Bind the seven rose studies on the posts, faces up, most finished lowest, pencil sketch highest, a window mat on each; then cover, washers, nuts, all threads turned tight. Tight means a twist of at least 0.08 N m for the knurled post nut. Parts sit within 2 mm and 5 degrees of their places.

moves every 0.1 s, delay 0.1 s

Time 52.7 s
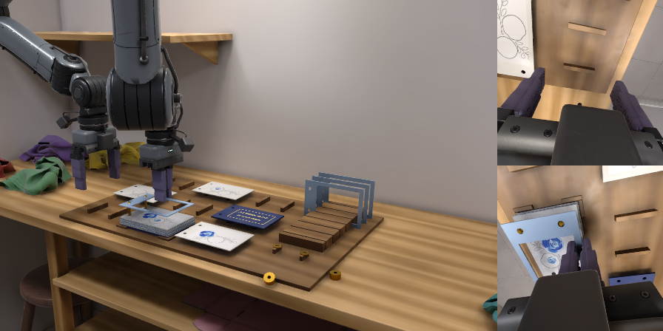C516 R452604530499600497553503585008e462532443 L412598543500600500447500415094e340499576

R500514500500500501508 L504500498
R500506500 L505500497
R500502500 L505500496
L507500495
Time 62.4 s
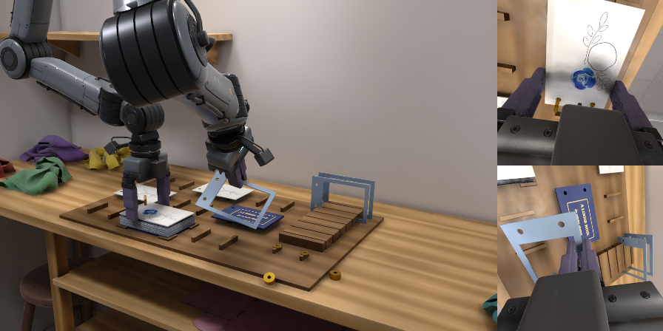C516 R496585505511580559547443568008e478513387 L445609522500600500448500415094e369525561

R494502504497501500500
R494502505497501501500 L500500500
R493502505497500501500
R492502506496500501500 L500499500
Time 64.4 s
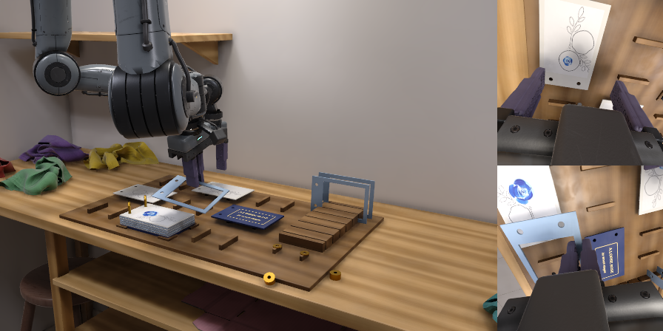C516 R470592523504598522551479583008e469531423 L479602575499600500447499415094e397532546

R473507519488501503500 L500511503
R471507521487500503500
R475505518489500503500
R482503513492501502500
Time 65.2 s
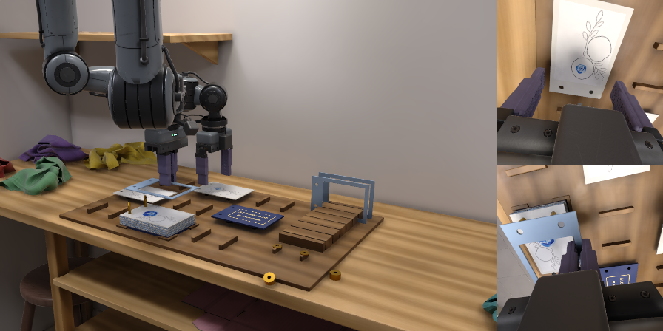C516 R455595534500600498553502585008e462532445 L479605576500600500447500415094e397532548

R497504495 L501508501497500501500
R494508490500499500500 L502516501495500502500
R495509489 L502515500496500502500
R496509493 L500510500
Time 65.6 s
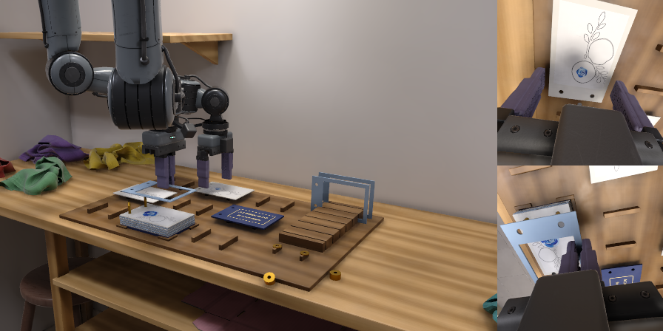C516 R453598531500600498552502585008e462532443 L480610576497600495447494415094e401532548

R497509496 L499505499
R498509498 L498502498501500500500
R500508500 L499503498503500498500
R500507501 L499505500505500497491
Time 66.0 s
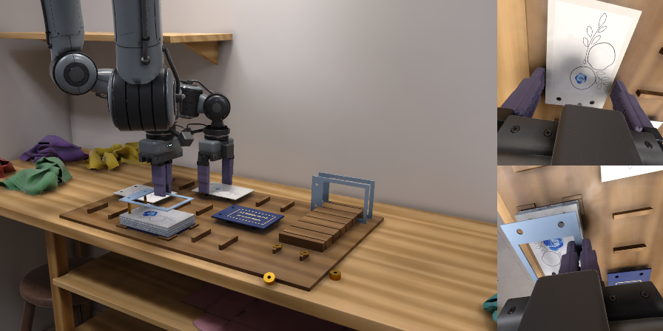C516 R452601529500600498552502585008e463532442 L480612576498600496447495415094e400532549

R500508500 L499504500
R500509500 L500501500501500499500
R501506499
hold
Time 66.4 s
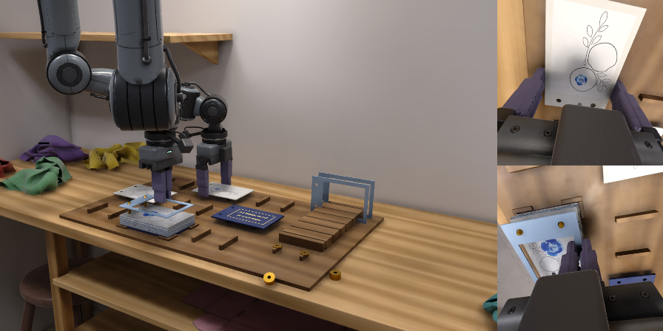C516 R452605530500600498552502585008e463532443 L479613576500600500447500415091e397532551

hold
L501500500500500500492
hold
hold
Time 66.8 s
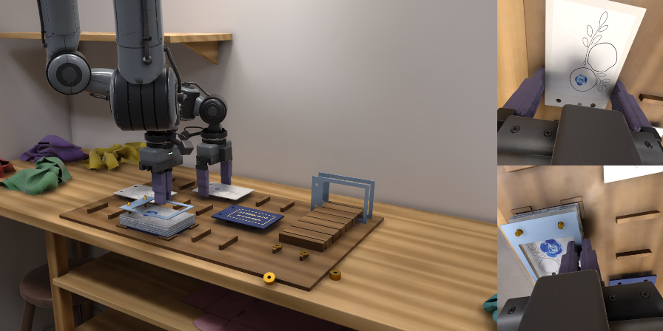C516 R452605530500600498552502585008e463532443 L480613576500600500447500415091e398532551

hold
R500504500 L500497500
R500507501499500501510 L500495500
R500506501499500501508 L499493500
R499504500500500500500 L499490500
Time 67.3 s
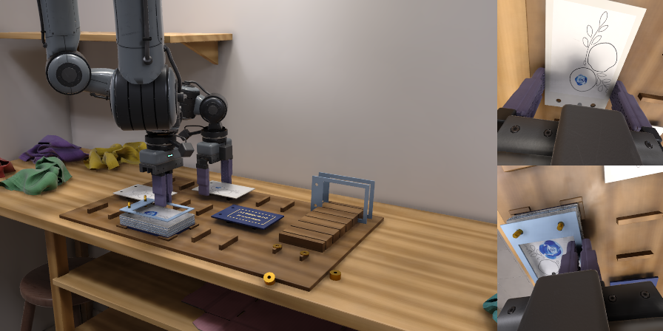C516 R452607530499600497552503585008e462532444 L480612576500600500447500415091e397532550

R500503499 L500487499
L500485499
R500500501 L498482498
L496481494
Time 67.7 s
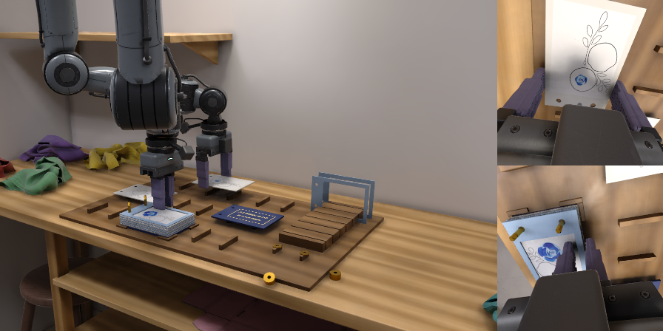C516 R452608530499600497552503585016e463532444 L479606576500600500447500415091e396532547

L494484488
R500498500 L491487485
R500490500 L489492482
R502481498501500500505 L488496479
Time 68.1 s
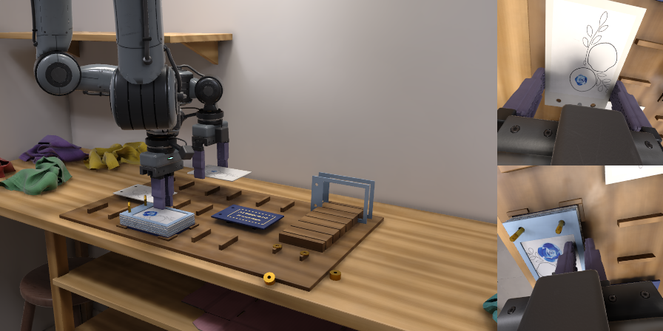C516 R452607530499600497552503585016e463532444 L476599570500600500447500415091e391532543

R512474492505500499500 L487499477
R524472486510500497500 L487500476
R534478479514499496500 L487501474
R541485476517499495500 L486501474
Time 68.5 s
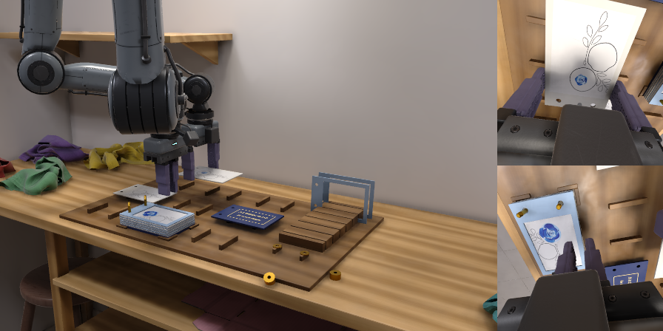C516 R459596526502600508552492585021e468532429 L471598560500600500447500415091e383531542

R543488475518499495500e522485441 L485501473
R544489476518500495500 L484501472
R542490479518500494500 L482501471
R543491483518499493500 L483500469
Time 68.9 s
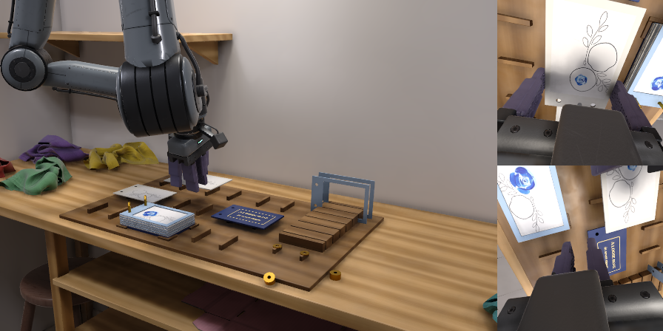C516 R478591515509593534550466580021e478523405 L464599548500600500447500415091e374528545

R543493488518500493500 L481500466
R542495491518501492500 L480501464
R540497496517501491500 L478501463
R540498499516501490500 L479500462
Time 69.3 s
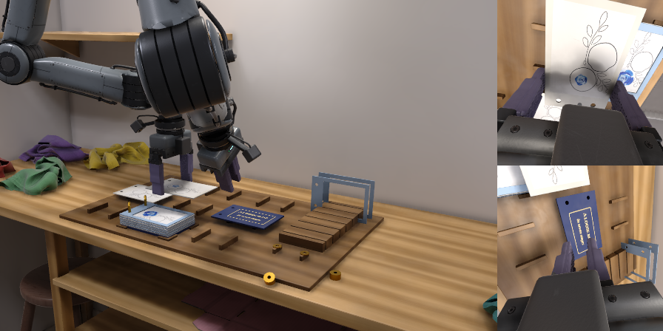C516 R497588510519579558545441567021e486514392 L455599532500600500447500415091e369526554

R539500504516502490500 L482501469
R538502507516502489500 L488501479
R538504512515503488500 L494500490
R537505515515503488500 L498500497
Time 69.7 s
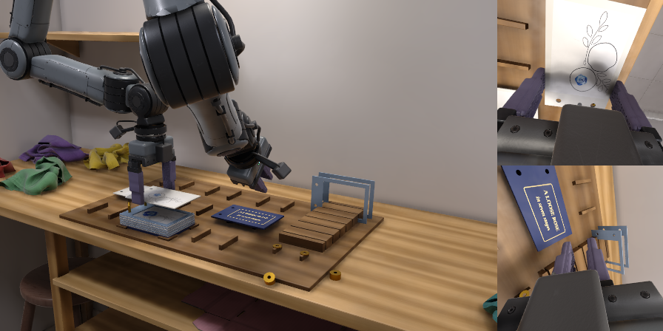C516 R516589514534557575533418547021e486515393 L448599520500600500447500415091e370525561

R535506518515503489500
R535506518514504488500
R535506518514504488500
R534506517514503488500
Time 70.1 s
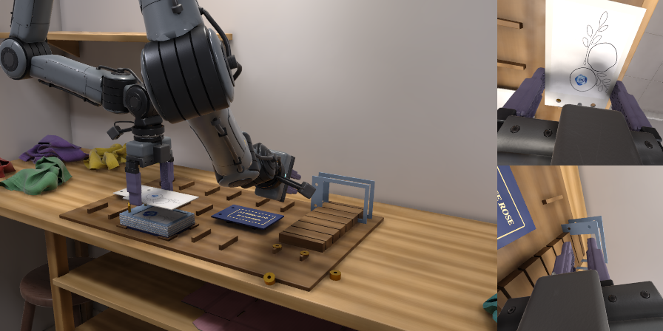C516 R530591521544535583521406528021e484523406 L448599520500600500447500415091e369525561

R534505516514503488500
R531505515513504489500
R523504512510503492500
R515503508506502495500 L500500500500499500500
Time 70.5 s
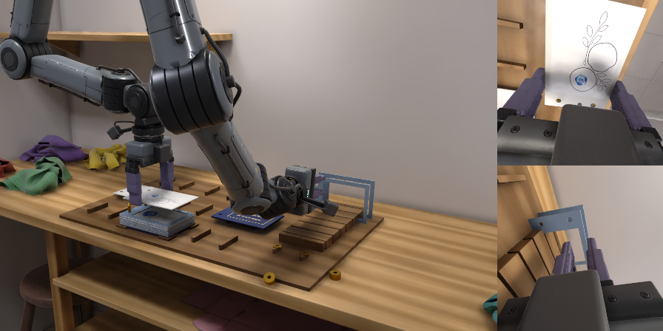C516 R544593528552509585506400507021e483528425 L448599520500600500447500415091e369525561

R508502503503501497500
hold
hold
hold
